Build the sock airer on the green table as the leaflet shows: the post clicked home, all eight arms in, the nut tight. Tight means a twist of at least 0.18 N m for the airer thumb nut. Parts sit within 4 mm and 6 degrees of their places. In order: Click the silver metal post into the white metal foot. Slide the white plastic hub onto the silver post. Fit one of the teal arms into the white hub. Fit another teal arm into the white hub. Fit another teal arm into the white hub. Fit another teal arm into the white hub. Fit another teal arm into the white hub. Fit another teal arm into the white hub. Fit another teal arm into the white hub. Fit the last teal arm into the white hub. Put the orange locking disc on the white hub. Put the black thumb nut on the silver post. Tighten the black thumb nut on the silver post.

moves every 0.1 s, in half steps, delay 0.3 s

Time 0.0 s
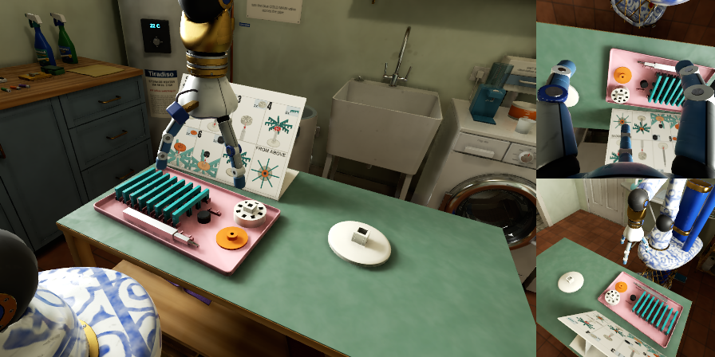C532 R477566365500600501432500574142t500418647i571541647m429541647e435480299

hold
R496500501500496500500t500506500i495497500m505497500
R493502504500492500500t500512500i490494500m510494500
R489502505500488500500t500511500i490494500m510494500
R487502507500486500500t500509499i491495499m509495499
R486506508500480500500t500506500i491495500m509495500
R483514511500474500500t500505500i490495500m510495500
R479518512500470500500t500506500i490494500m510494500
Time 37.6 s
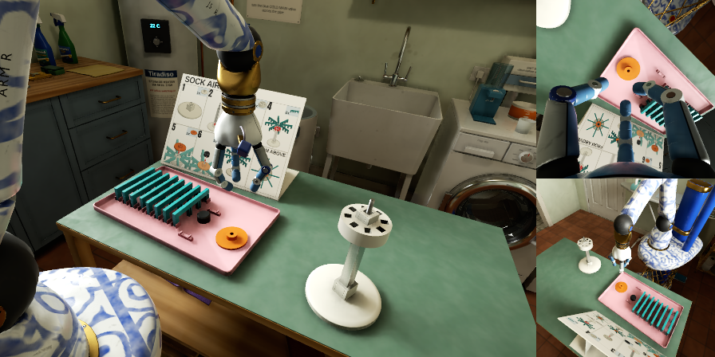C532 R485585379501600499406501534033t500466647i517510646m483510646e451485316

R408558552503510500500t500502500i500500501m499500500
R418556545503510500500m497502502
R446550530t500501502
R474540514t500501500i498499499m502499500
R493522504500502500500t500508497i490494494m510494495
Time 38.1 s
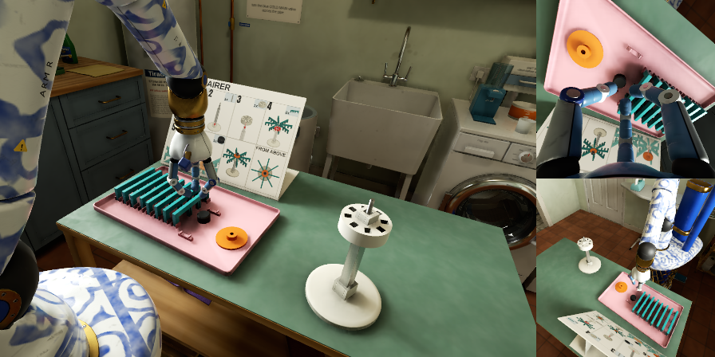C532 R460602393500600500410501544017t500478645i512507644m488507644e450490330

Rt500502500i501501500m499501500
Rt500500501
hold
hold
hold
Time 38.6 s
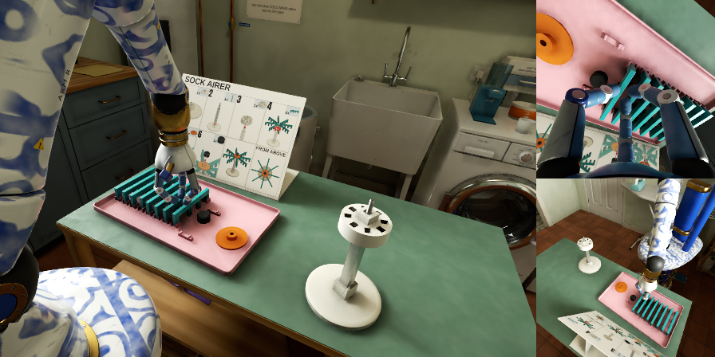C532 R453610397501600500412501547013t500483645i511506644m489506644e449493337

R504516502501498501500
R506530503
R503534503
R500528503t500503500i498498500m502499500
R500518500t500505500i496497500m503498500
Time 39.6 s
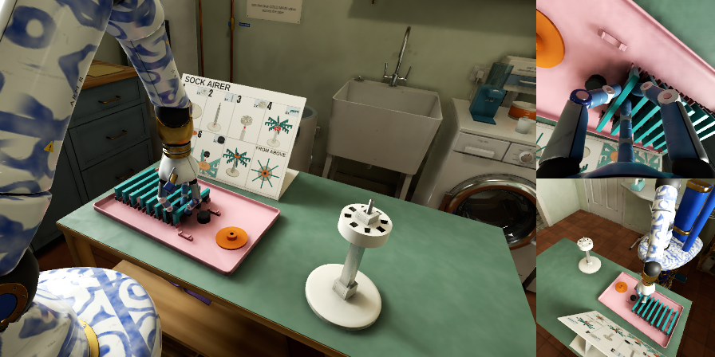C532 R453618397500600500411500546017t500484647i514508647m485509646e451497341

Rt500518491i481489487m518489488
Rt500523487i476485481m524486482
Ri481485484m518487486
Rt500522488m516486487
Ri483485486
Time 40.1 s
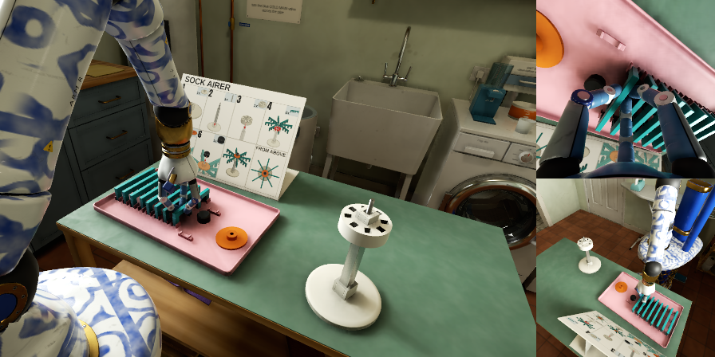C532 R453618398500600500411500546007t500486646i507507645m492507644e450497341

hold
R500496500
R500480500i484484486
R501460499
R513440493500506500500t500522487i484483485m515485487
R530428485499512501500
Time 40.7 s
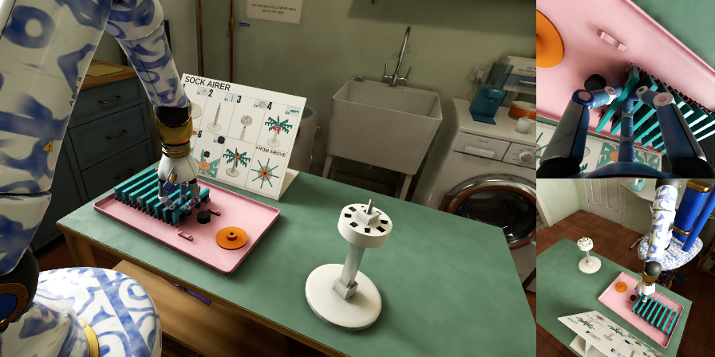C532 R453617397500600500411500546005t500486646i505507644m494507643e450497341

R560428470500520500500
R584436458499528499500i485483486m514484488
R597440451499534499500
R599440450499536499500
R599440450499536499500
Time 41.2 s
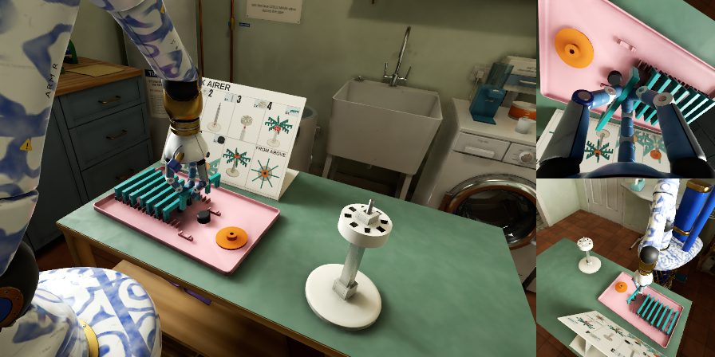C532 R462601393500600501417500556005t500486646i505507644m494506643e449490331

R599440450499536499500i486482486m513484488
R599442450500534497500
R597442451499534496500
R599440450497536497500
R600440451499536499500t500523486i487482487m512484489
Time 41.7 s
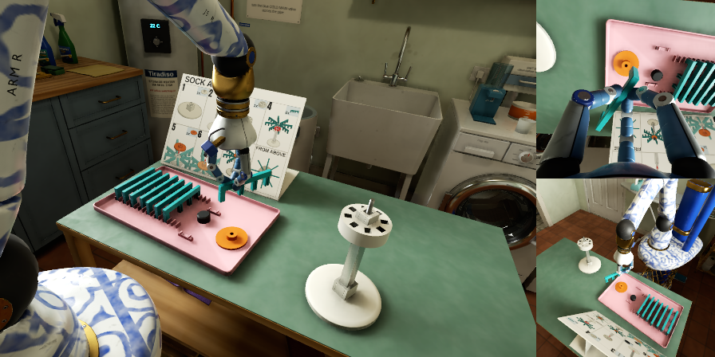C532 R488585380501600500439500579005t500486646i506506644m494506644e451486319

R599442450499534499500
R597442451499534496500
R599442450499534496500
R600442448500536497500
R601442450499536499500e544520514
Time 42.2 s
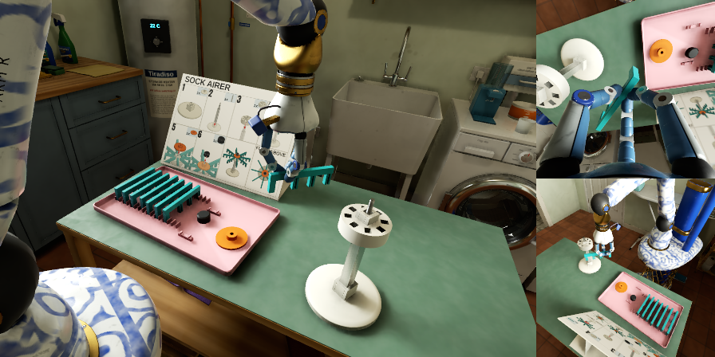C532 R513569367502600499466502594005t500486646i506506644m494506644e455485314

R600446451499536499500i488481488m511484490
R600466451497536497500
R600492448499534496500
R592526454500532497500
R576552463499528499500
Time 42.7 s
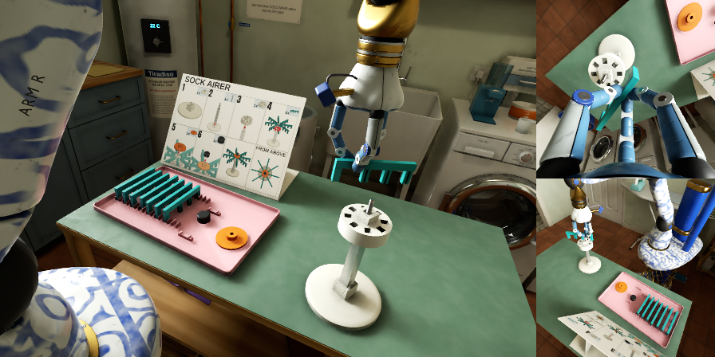C532 R540555354503600498498502600005t500486646i506506644m494506644e465490316

R547558477499518499500t500524485i489481488m510484490
R519546490
R501524499500502497500
R499510501
hold
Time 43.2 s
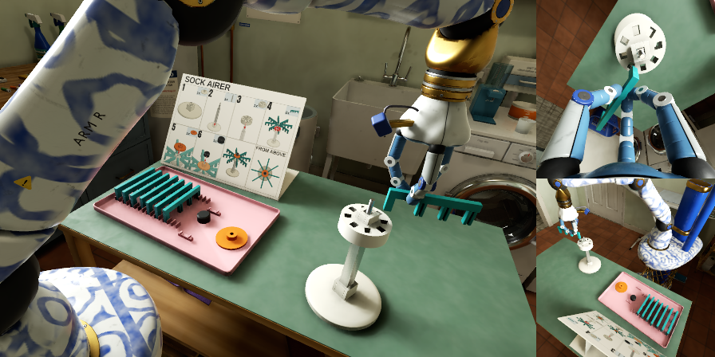C532 R559563345503600496521503598005t500486646i506506644m494506644e481500319

Ri490481488m509484490
hold
hold
Ri491480489m508483491
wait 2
R500502497
R500506494
R502508496t500525484i491481489m507483491
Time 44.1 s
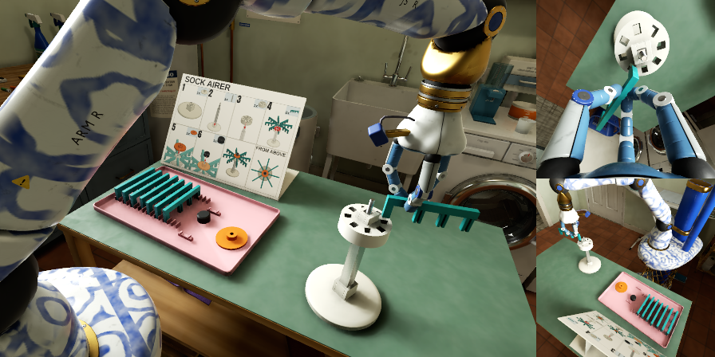C532 R559566345504600496522503598005t500486646i506506644m493506644e481500319

R500506500
R500506500
R500506500
R501508501500498500500
R501510501
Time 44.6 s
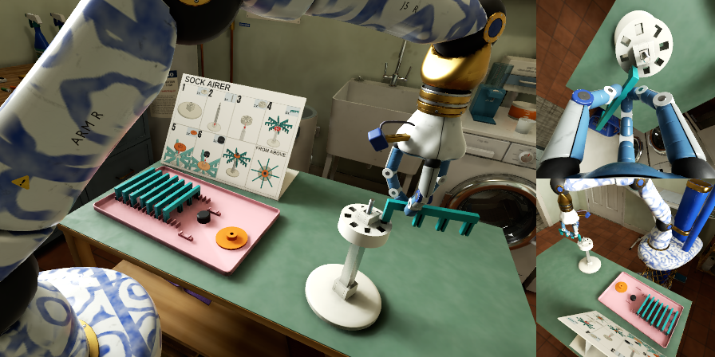C532 R559567344504600496522503598005t500486646i506506644m493506644e481500319

R500510500500498500500
R500508500500498500500
R500504500
hold
hold
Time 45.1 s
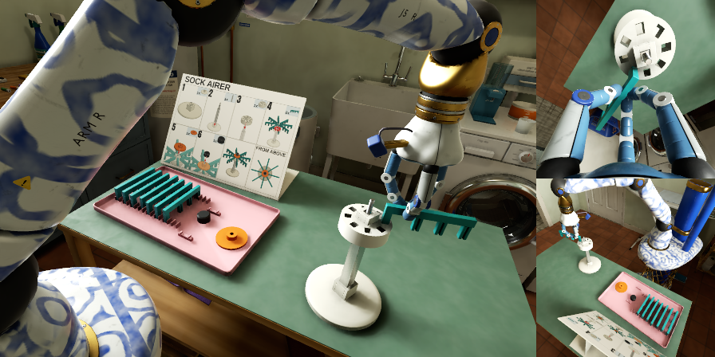C532 R559570344504600496521503598005t500486646i506506644m493506644e481500319

R500508500501498501500
R500518500501496501500
R500520500
R500516500t500526483i492481490m506483492
R499512501
R500508500
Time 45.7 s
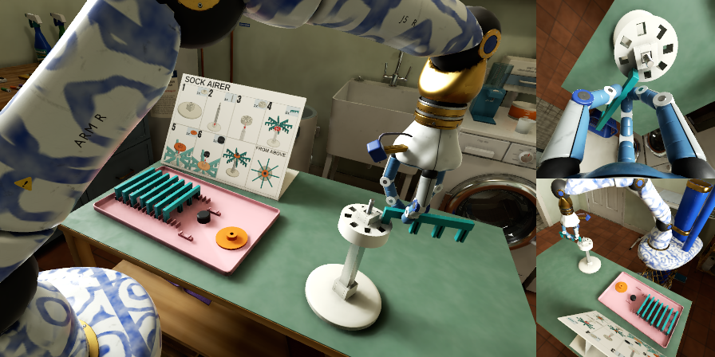C532 R559572345503600497519503598005t500486646i506506644m493506644e482501319

hold
hold
hold
Rt500514493i494493496m505494497
R500498500t500500501i499500500m501500500
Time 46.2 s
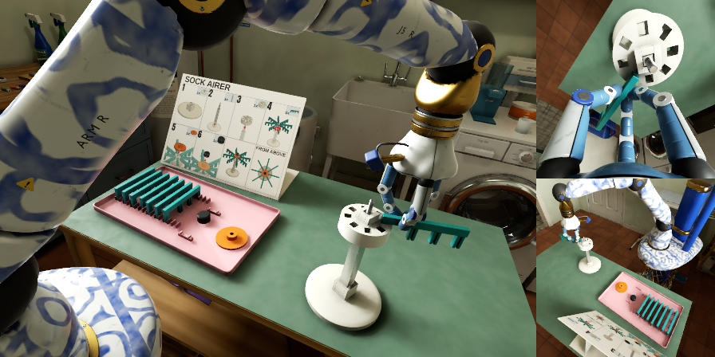C532 R559575345503600497518503598005t500486646i506506645m493506644e482501319

Rt500499500i501500500m499500500
Rt500498499i502500499m498500499
Ri502500499m498500499
R500496500t500498499i503501500m497501500
R500478500t500497499i504502500m496502500
R496456501500498500500t500497500
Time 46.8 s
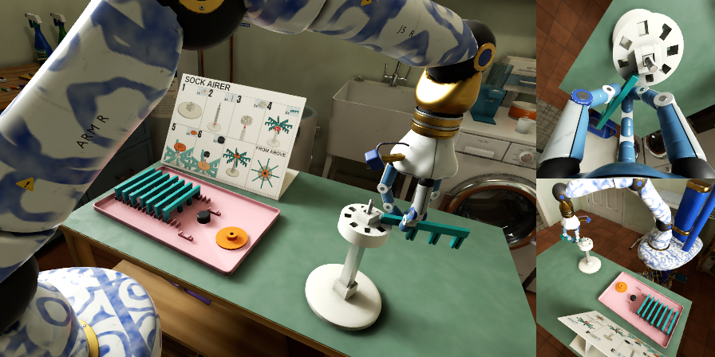C532 R559575345503600497518503598009t500483647i507507645m492507645e482501319

R480432508500492500500t500499501i505502501m496501501
R463418519500484500500i505501502m496501502
R439412531501476501500i505501502m496501502
R421422539500470503500m497501501
R404468547500466503500
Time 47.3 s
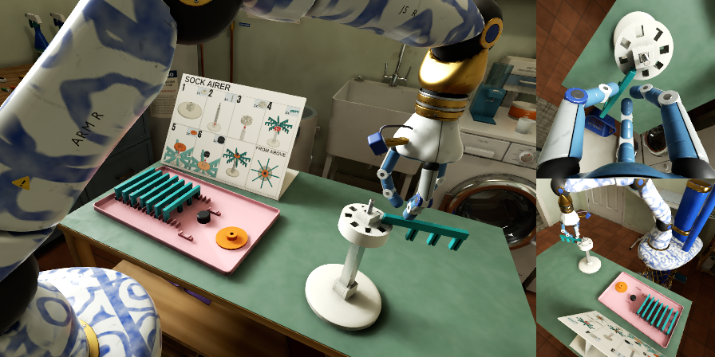C532 R558566345503600497516503599018t500480646i511509645m488509644e480499318

R398520553500466503500i502500500m498500501
R394550554500466503500
R393558553500466503500
R396558553500468503500
R396558553500468503500
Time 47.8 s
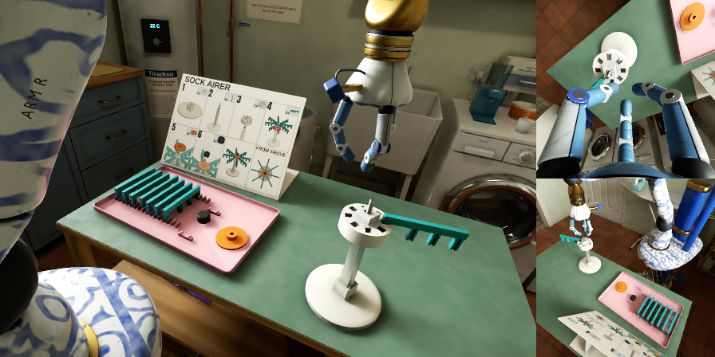C532 R537555356503600498490502599023t500480647i516510646m484510646e465489316

R397560552500466503500
R397558552501466501500
R397558552501468501500
R396558553500468503500
R397560552500468503500
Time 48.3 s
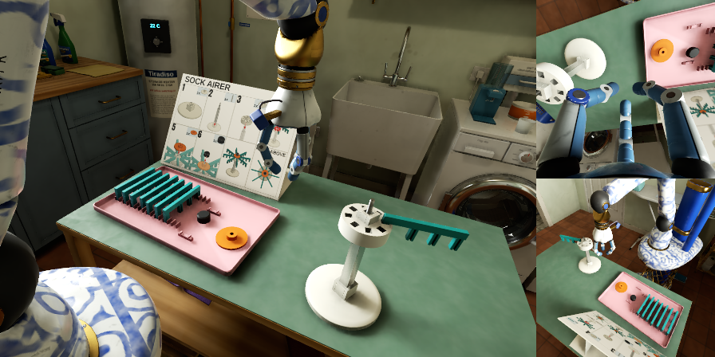C532 R512569368503600498464503593024t500480647i517510646m483510647e453485315

R397560552501468504500
R397558552503468503500
R396560553501466501500
R397560552501466501500
R397560552500468503500
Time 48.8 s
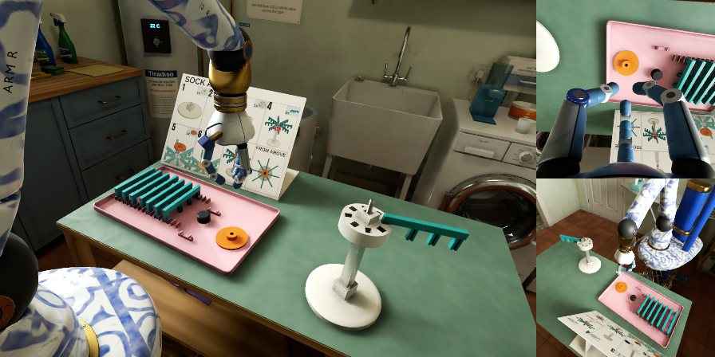C532 R485584382502600499438502578024t500480647i517510646m482510647e449485319

R403556549500470503500
R413554542501472501500
R441548528501482501500
R471540514501492501500
R493524504
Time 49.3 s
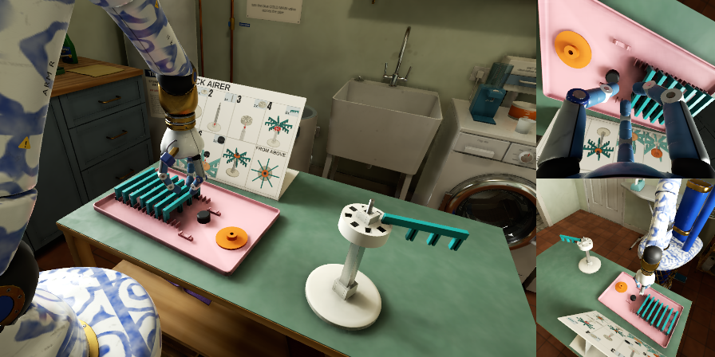C532 R455602396501600499416501554024t500480647i517510646m482510647e448491332

hold
hold
hold
hold
R499516501
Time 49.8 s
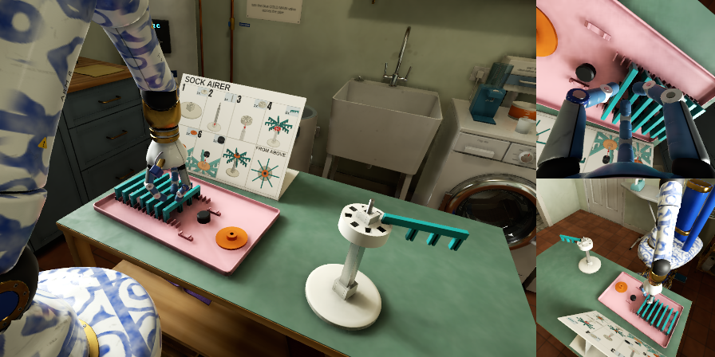C532 R447610400500600499412501547024t500480647i517510646m483510647e447495339

R499530501501498501500e498512518
R500536503
R500530500t500503500i498499500m503498500
R500516500t500506500i496498500m505497500
R497506500m505497500
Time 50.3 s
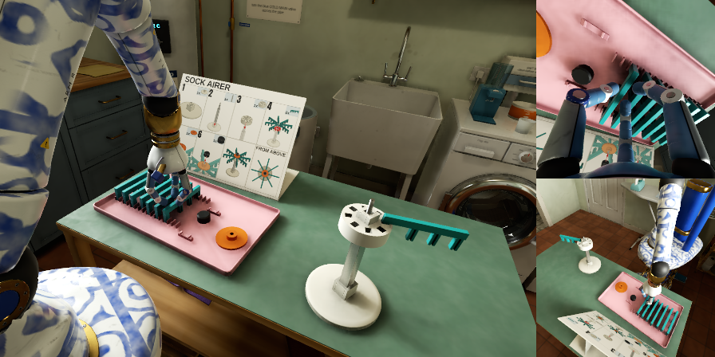C532 R447614400500600500411500546024t500480647i517510646m483510647e447496341

Rt500506500i496498500m505497500
R499500501t500500499i496497500m501500499
Ri496497500
Rt500500499i495496499
Ri495496500
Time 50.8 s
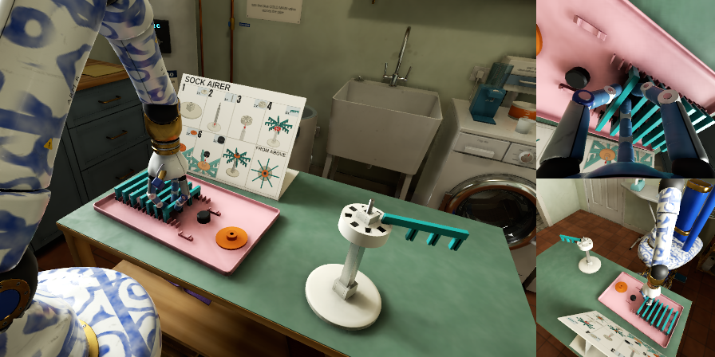C532 R446617401500600500411500546015t500485648i514509647m487508648e447497343

Rt500501500i495496499
Ri494496499
hold
Rt500510496i488492493m509494495
Rt500518491i480487485m519489488
